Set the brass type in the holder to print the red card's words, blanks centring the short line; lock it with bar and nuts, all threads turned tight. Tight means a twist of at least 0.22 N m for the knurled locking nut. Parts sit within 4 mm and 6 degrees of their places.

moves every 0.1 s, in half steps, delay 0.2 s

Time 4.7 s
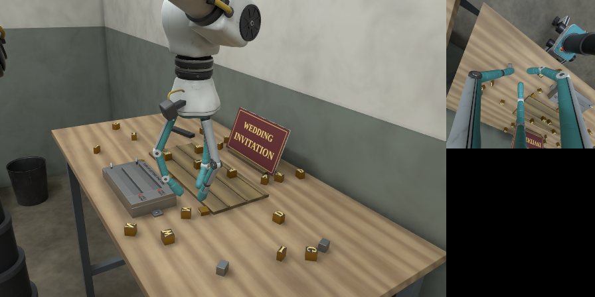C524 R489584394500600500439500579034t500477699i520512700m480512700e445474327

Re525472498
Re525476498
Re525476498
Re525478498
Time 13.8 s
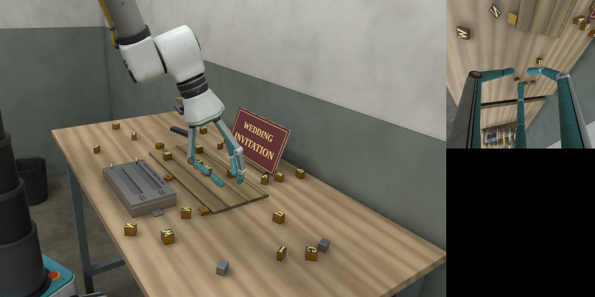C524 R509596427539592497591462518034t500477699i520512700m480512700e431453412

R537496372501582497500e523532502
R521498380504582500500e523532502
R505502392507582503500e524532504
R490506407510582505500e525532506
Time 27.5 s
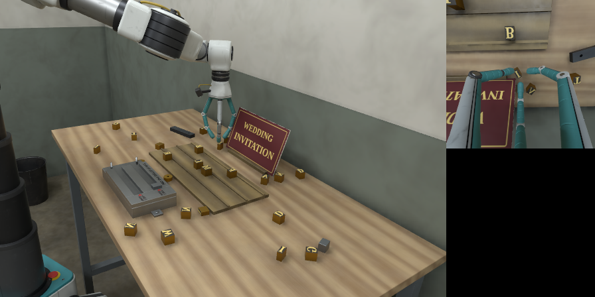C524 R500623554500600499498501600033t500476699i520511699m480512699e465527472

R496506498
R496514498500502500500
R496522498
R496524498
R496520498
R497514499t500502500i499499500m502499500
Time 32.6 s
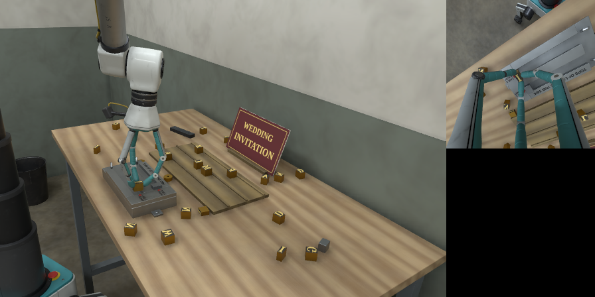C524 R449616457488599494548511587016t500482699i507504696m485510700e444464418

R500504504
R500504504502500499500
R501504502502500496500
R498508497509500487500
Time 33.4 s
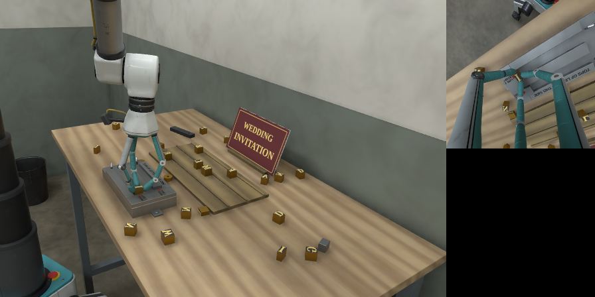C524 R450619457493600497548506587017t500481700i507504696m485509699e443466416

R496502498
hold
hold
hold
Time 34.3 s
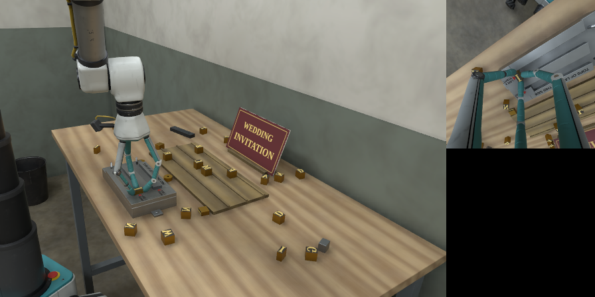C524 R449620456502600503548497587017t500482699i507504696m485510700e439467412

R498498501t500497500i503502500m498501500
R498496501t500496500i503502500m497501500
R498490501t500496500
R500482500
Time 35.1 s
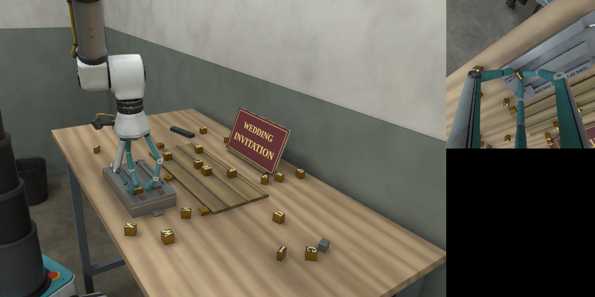C524 R450618456502600503548497587027t500477699i511507696m481512700e438465412

R559482410499572503500i502502501
R572490390499594503500i501501500e495474510
R581498378498608501500i501501500
R582506375497612502500
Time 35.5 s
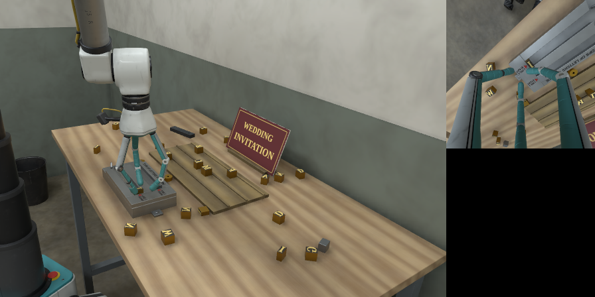C524 R456614447501600502563498577033t500477700i519511699m480512700e435457413

R574518389497606502500
R562532411497592502500
R542542440497568499500
R524546463497546499500
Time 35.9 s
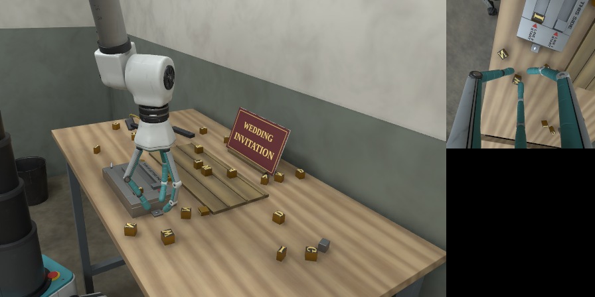C524 R469615427500600501596500529034t500477700i520512699m480512700e437455416

R507534481
hold
hold
R495498503499502498500
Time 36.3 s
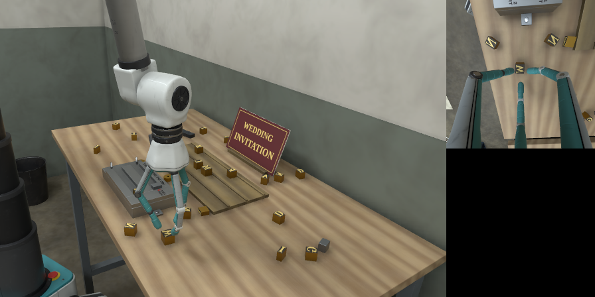C524 R475622418500600501600500497034t500477700i520512699m480512700e443461418

R495498503
hold
R495500503500500500500
hold
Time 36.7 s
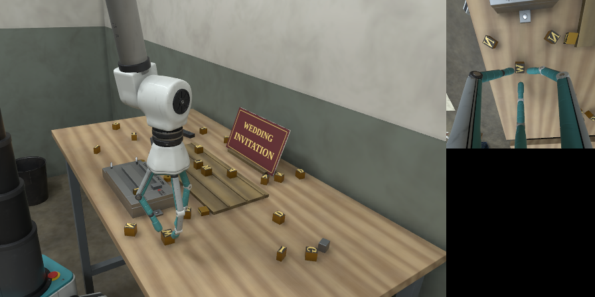C524 R475622418500600500600500495034t500477700i520512699m480512700e443461418

hold
hold
hold
R492508505
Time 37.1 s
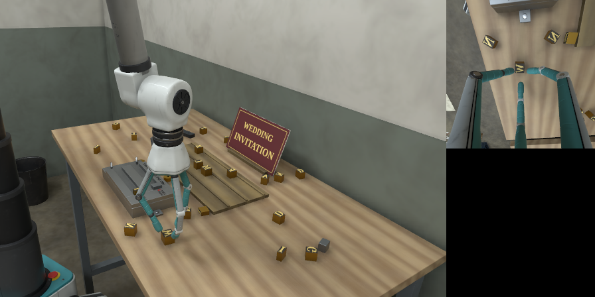C524 R475622418500600500600500495034t500477700i520512699m480512700e443462418

R490518506499502498500
R490526506
R492528505
R493524504
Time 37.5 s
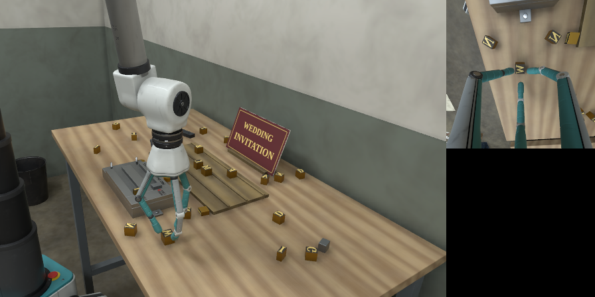C524 R475624418500600500600500495034t500477700i520512699m480512700e444462418

R493516504t500504500i498499500m503498500
Rt500510500i493496500m508495500
Rt500513500i490494500m511493500
Rt500502499i494496500m501499499
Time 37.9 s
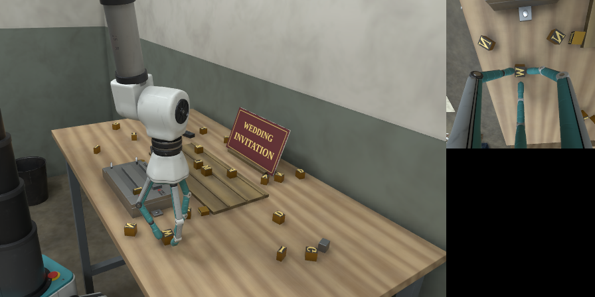C524 R475628418500600500600500494031t500478700i519511699m482511700e445466418

Rt500504497i495495497m503498498
R494502502t500507496i491492495m505497496
R492498503t500509497i492493496
R493478504t500509498i492491497m505497499
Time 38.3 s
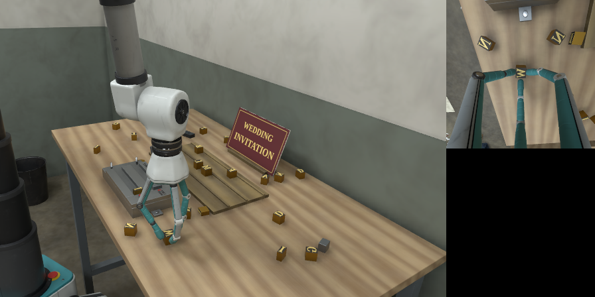C524 R475628418500600500600500494021t500482699i515511700m488507698e445466417

R493456504500496500500e495470508
R493442504498478501500i493490497
R490438511499456503500
R487438520498426504500
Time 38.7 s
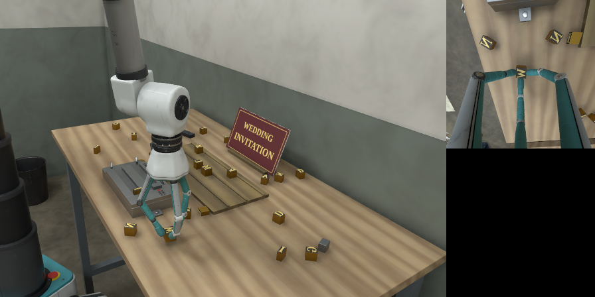C524 R475624418500600500600500495018t500483699i515511700m492505698e444464418

R484440534499402506500
R479448549497386507500
R476458563499380506500
R474470571500378507500i493489497m503499499
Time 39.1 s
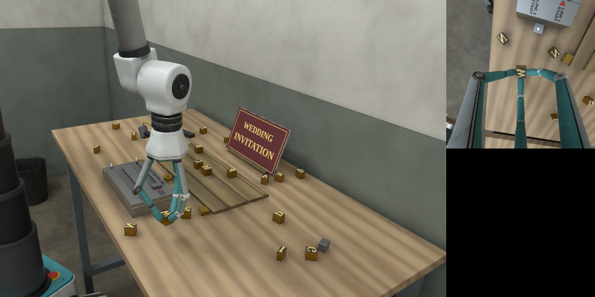C524 R474615421498600499594502535018t500483700i516511700m492505698e441456419

R472480575501378509500e506496510
R471488578501376509500
R471494578504376510500
R471496578504376510500
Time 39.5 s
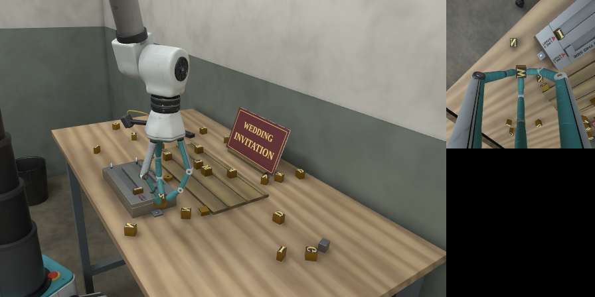C524 R470610432496600497552505585018t500483700i517510700m492506698e440451421

R471498578505378511500
R471498578505378511500
R471498578508378512500
R470500576508378512500t500508498i491490496m501498499
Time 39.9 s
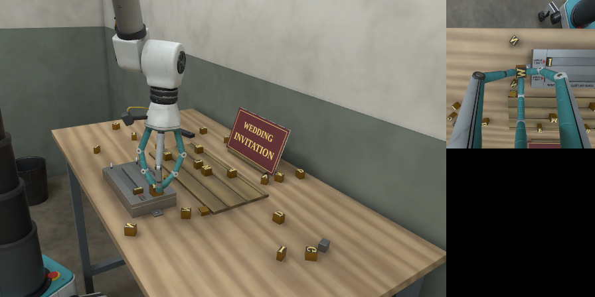C524 R466610444493600495486504599018t500483700i517510700m493506698e443451424

R470500576509378514500e527520523
R470502576509378514500
R472502575510378512500
R472506572510382512500
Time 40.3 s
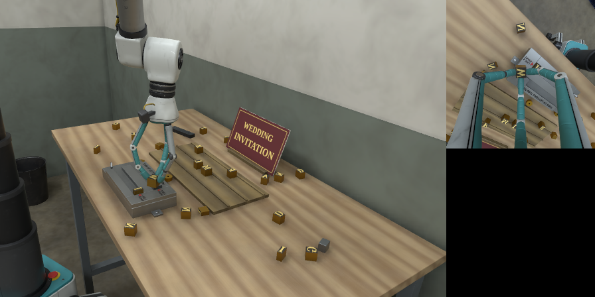C524 R462610456490599493428498569018t500482700i517510700m492505697e447453429

R475510565510392512500
R479516553506416510500
R482520540507444507500
R489516524505470504500
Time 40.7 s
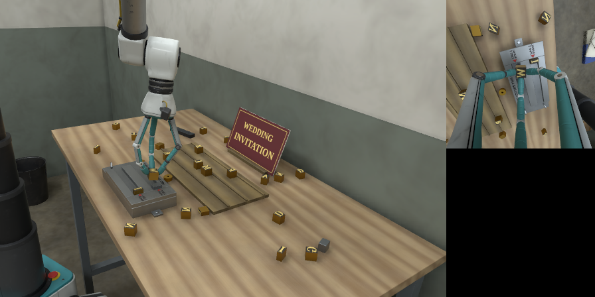C524 R458611467488599491401489512018t500482700i516510700m492505697e451457432

hold
R495502503500496500500
hold
hold
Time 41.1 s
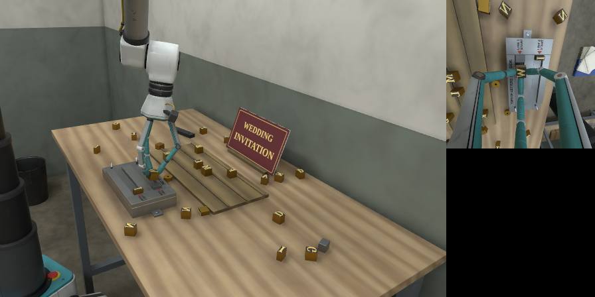C524 R456614471487599491401487493018t500482700i516510700m492505697e454462433

hold
R497502499496504498500
R500506500492508498500
R500512500
R500516500494504499500
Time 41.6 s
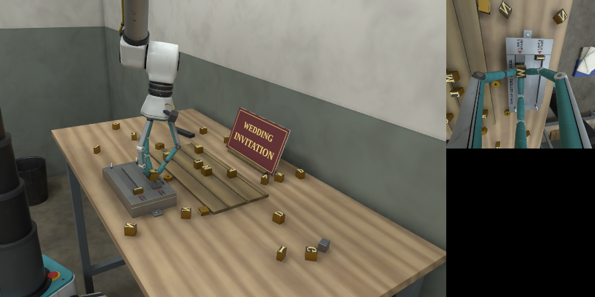C524 R456614471487599490401487494018t500482700i516510700m492505697e454462433

R497514499m500499500
R497510499
R498506501
R499504503
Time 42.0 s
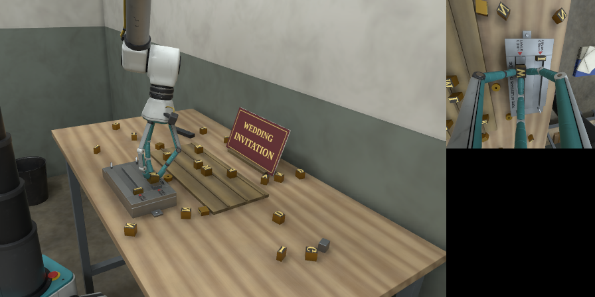C524 R457617470488598487401487497018t500482700i516510700m492505697e455466433

R499504503
R497504499502500496500
R495506496508500486500
R492506491512500478500
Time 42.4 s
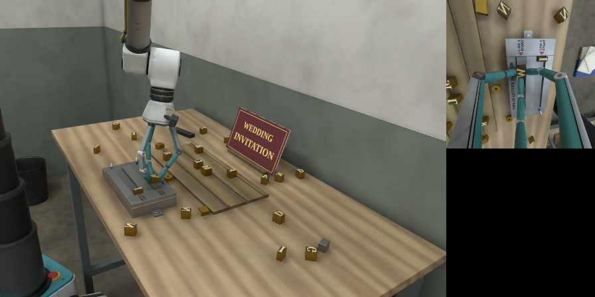C524 R457618471488598487401487497018t500483700i516510700m492505698e456468433

R489506490514500477500
R490504492513500483500
R491504494m502499499
R493502497504500495500
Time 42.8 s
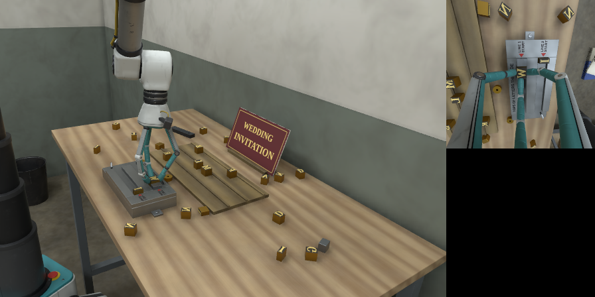C524 R457620470497600492400496497018t500484700i517511700m491505698e455467431

hold
hold
hold
hold
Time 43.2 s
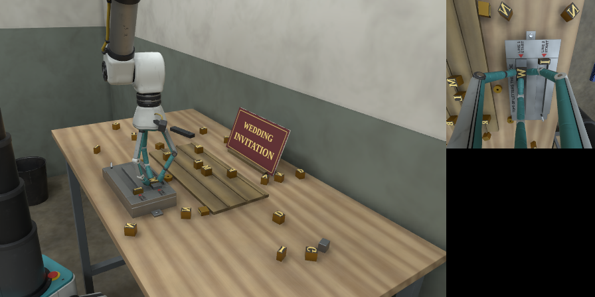C524 R457620469501600495400501497018t500483700i516511700m492505697e454467429

hold
hold
R496498498m502500499
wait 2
Rt500505499i494491497
R496500498t500502499i498497499m501500500
Rt500499500i501500500m499500500
R496498498t500499500i501501500m499501500
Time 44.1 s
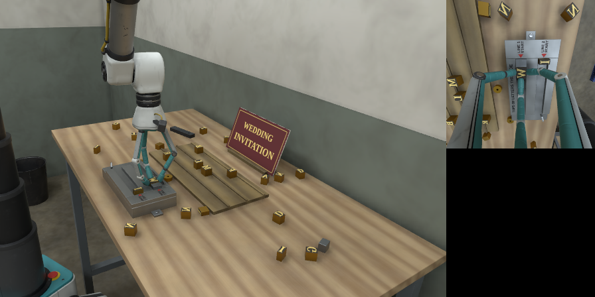C524 R457620469501600495400501497018t500483700i517511700m492505697e454467429

R496496498t500498500i502501500m498501500
R497494499t500498500i502501500m497502500
R496488500t500496500i503502500m496502500
R497480499i501501500
R506470491i500499500m497502501
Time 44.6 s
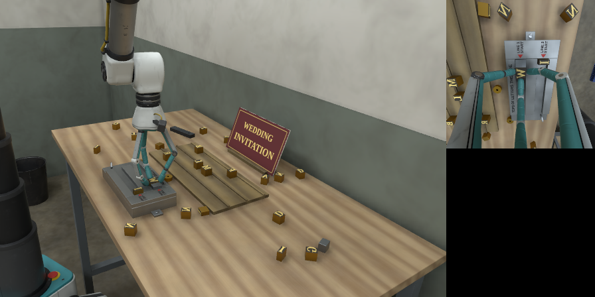C524 R457620469501600495400501497025t500480700i519512700m489507697e453466429

R520464480500502500500t500499500i500499500m495503501
R545466459502518499500m494503502
R567472441503536498500
R587484421504556500500e489464509
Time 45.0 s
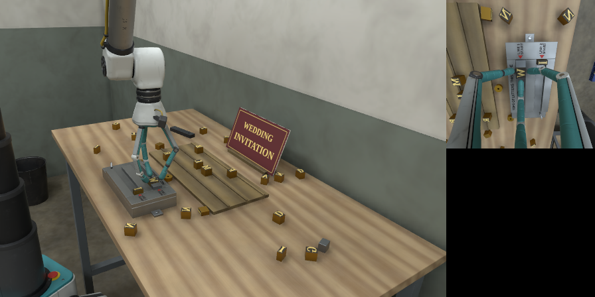C524 R458617468501600495400501497030t500477700i520512700m485509698e452462430

R597498410506568498500e501480516
R593516415506570498500m499500500e515504519
R580530428504564500500e523526518
R554542451503548498500e526546507
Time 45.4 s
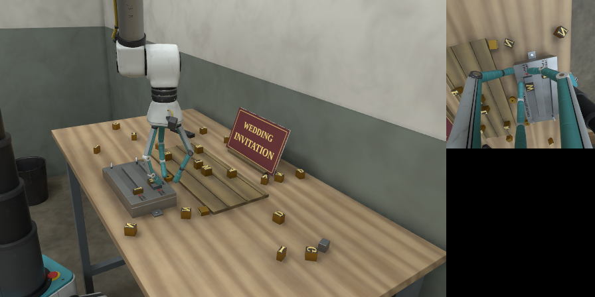C524 R470614457500600497402501522033t500477700i520512700m481511699e450455431

R531544471502532499500e522548500
R510534486e516542495
R501518494
hold
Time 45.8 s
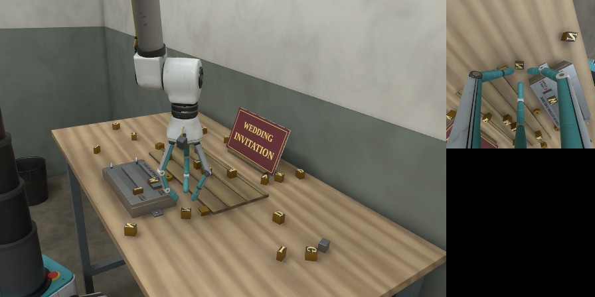C524 R481620448500600500413500550034t500477700i520512700m480511699e453459433

hold
hold
hold
hold
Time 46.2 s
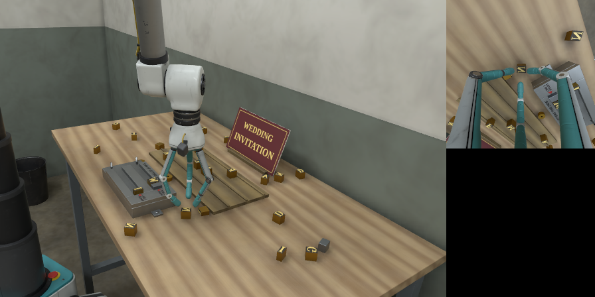C524 R482622447500600500415500552034t500477700i520512700m480511699e454462432

R491498501
hold
R491498501500502500500
hold
hold
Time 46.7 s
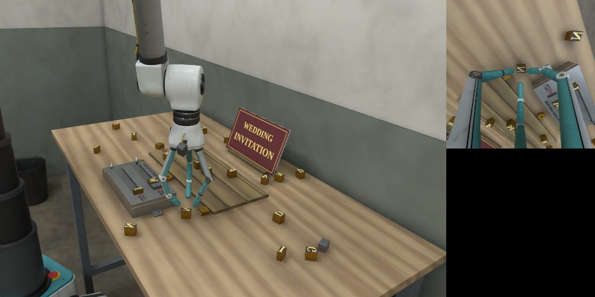C524 R482622447500600500415500552034t500477700i520512700m480511699e454462432

hold
R494510502500498500500
R494520502500496500500
R492528503
R494528502
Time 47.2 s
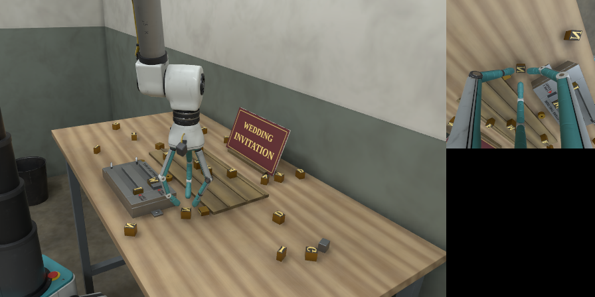C524 R482622447500600500415500553034t500477700i520512700m480511699e454462432

R494522502
R494516502t500504500i497497500m502499500
Rt500509500i492495500m507496500
Rt500513500i489493500m510494500
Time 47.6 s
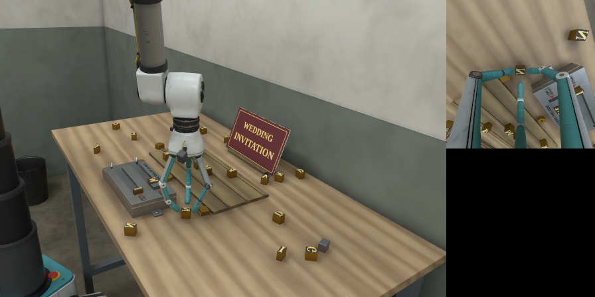C524 R481627447499600500414500551034t500477700i520512700m480511699e455466431

Rt500502499i498498499m502499500
Rt500504497i494494496m502499498
R494500502t500507496i490491494m504498497
R497494499i491492496
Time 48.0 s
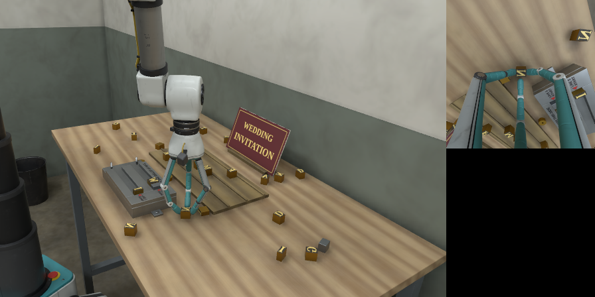C524 R481628447500600500414500551023t500482700i516511701m487507699e455467431

R502474499t500508498i491491497m505497499
R510448496499498498500t500508498i493490497
R518420495498488501500i493489497e496436535
R525400498496474505500e487426532
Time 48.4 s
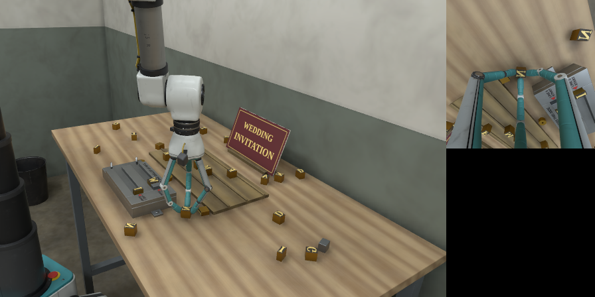C524 R482626447500600500414500551017t500482699i514511699m492504697e455465432

R484408515494460509500e483430530
R423434539494450513500e487440532
R366464554494444516500e491462520
R340486561495442515500
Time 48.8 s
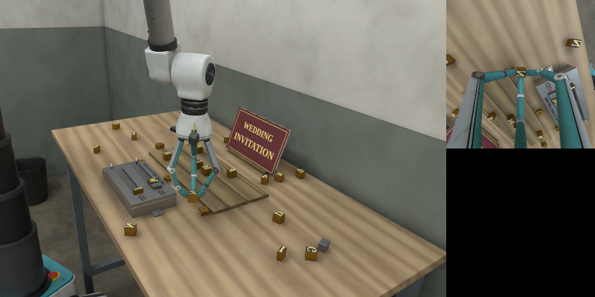C524 R486614447499600498409499542016t500482699i514511699m493504697e453455436

R341500559495444515500
R353508553499450513500i494488497
R382516542500460512500
R412522530501472509500
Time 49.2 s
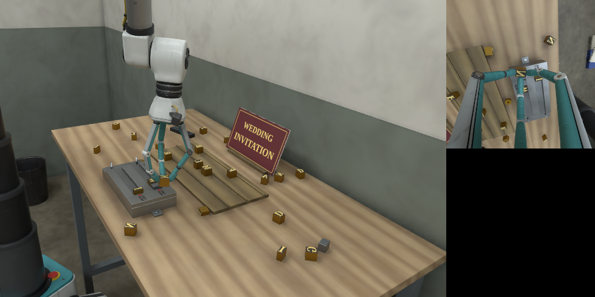C524 R464610455492599493401492512016t500482699i514511699m493504697e451449438

R445520518
hold
R488504503
hold
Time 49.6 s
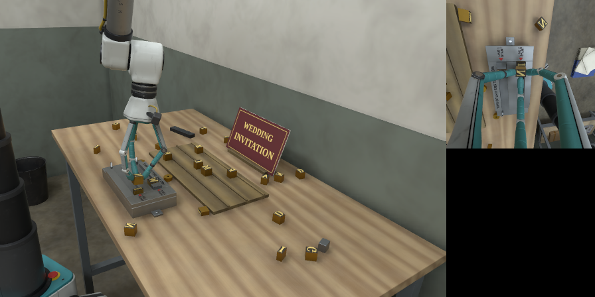C524 R448613461488599491401487494017t500482699i515510700m493504697e452455435

hold
hold
hold
hold
R497498499
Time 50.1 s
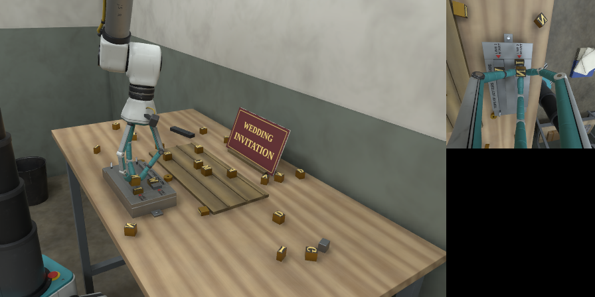C524 R447614461487599491401487493017t500482699i515510700m493504697e453456435

hold
hold
R497498499
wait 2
R498504501498500501500
R498512501497500502500
R498516501
R498518501
R497514499498500501500
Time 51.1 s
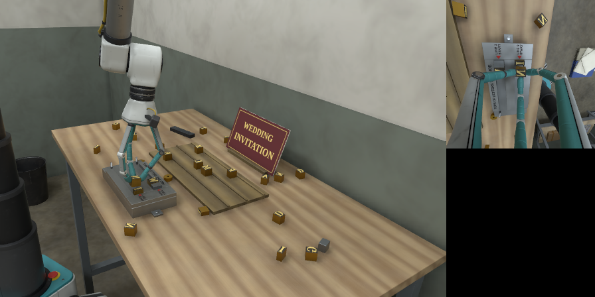C524 R447615461487599490401486493017t500482699i515510700m493504697e453457435

R497510499
R498506501
R502504503
R499504503502500499500
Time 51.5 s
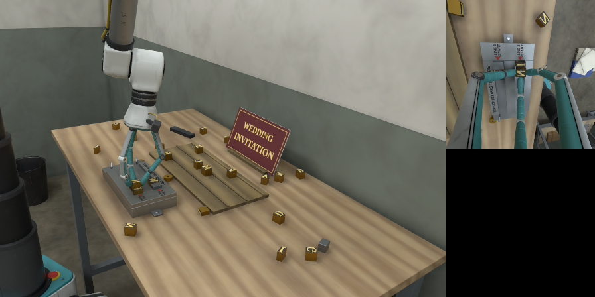C524 R447618461486598489401485494017t500482699i515510700m493504697e455460435

R497504499502500496500
R494506494509500487500
R492508491513500480500
R489508490514500477500
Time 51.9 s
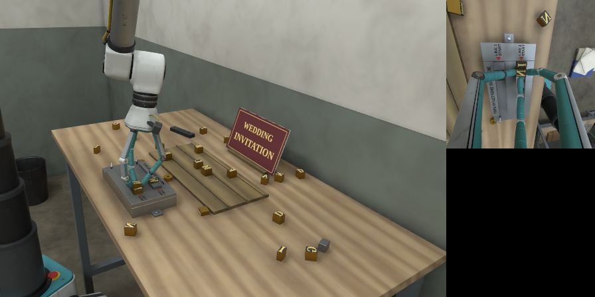C524 R447619461486599490401485494017t500482699i515510700m493504697e455461435

R487506491513500483500
R491504494507500489500
hold
hold
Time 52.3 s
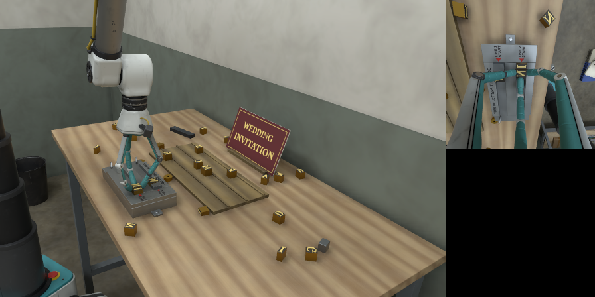C524 R447620460497600497400497493016t500483699i515511700m493504697e451463426

hold
hold
R497500499t500505499i494491497
Rt500502500i498497499
Rt500499500i501500500
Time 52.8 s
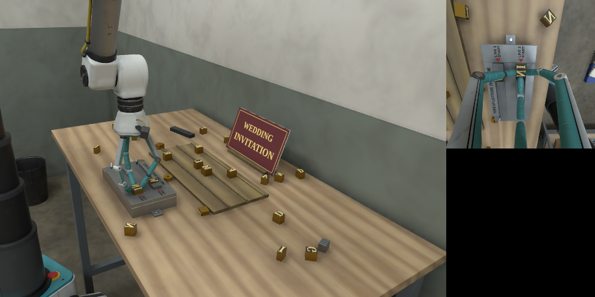C524 R447620460499600498400499493017t500482699i515511700m493504697e450464426

Rt500499500i501501500m499501500
R497498499t500498500i502501500m498501500
R497496499t500497500i503501500m497502500
R497490499t500496500i504501500m496502500
R498482504t500497500i502501500
R500470519t500499500i501500500m494503501
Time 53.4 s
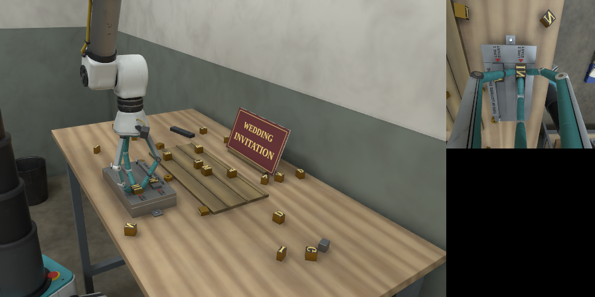C524 R447620460499600497400499493023t500479699i518513700m491505697e450464426

R504462540500502500500i501499500m493504502
R518464574501522497500m493504502
R533472604500544496500
R550482634498568494500m498502501e527562504
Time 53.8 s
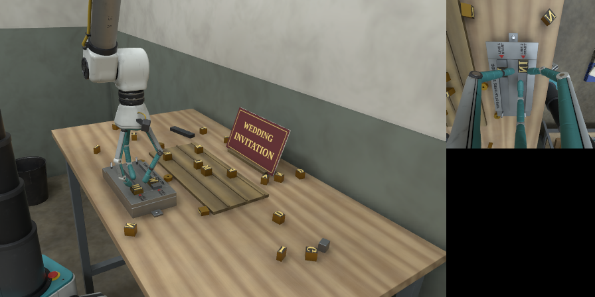C524 R448616463499600498400499494030t500477699i520512700m484509698e450460427

R560490651497582492500m499501501
R561494663499590491500i500499500
R553496670498594489500
R536498676500596488500
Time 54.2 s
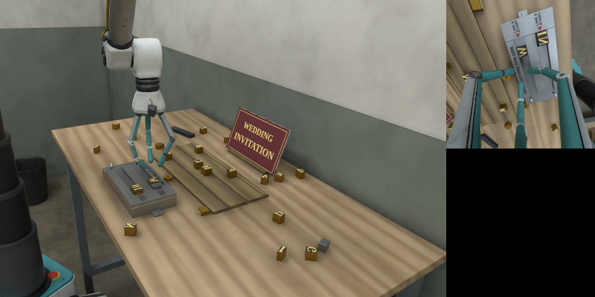C524 R456614484502600497404502529033t500477699i520512700m481511700e453467428

R515498680500596488500
R485496678501594487500
R457496674503594486500
R429498664503592486500
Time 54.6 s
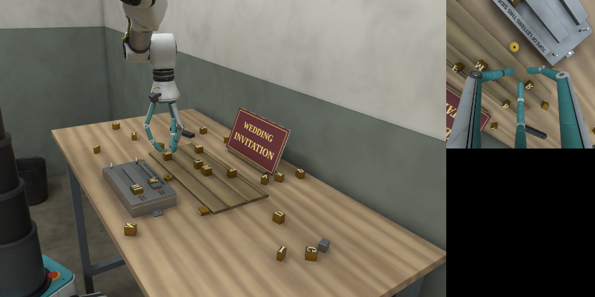C524 R462614511505600495432507573033t500477699i520511700m481511700e460495432

R413504655505592485500e485678633
R417520634505584485500
R431536612503574486500
R455550578504556491500
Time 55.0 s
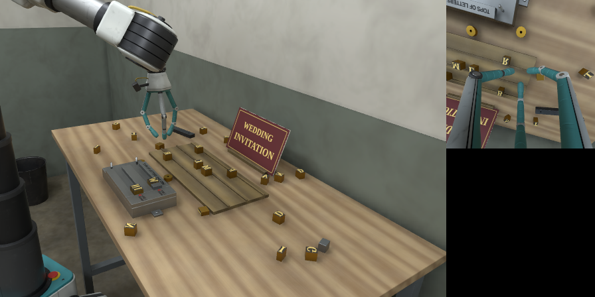C524 R453614537508599493477509597033t500477699i520511700m481511700e460528450

R472552546503538493500
R488540519
hold
hold
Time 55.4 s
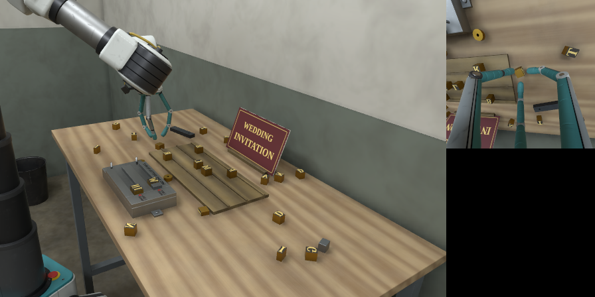C524 R446622550511599491508508599033t500477699i520511700m481511700e455546466

R497500499
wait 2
R498508501502502499500
R499518503502504499500
R499528503
